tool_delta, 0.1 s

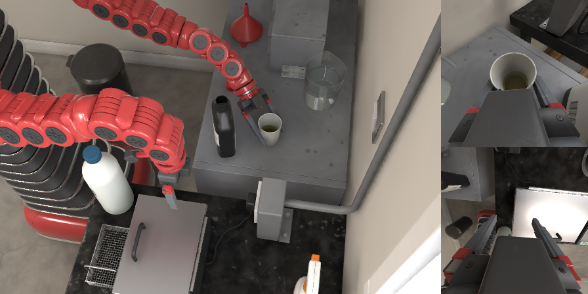R -150 1083 490, 0 100 0, -18 0 -98, 80. L 92 1315 759, 48 62 -62, -79 0 -61, 63. Camera 1351, -4 88 48, 100 5 0

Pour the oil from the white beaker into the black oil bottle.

R500500500500500500500 L500500500500500500497
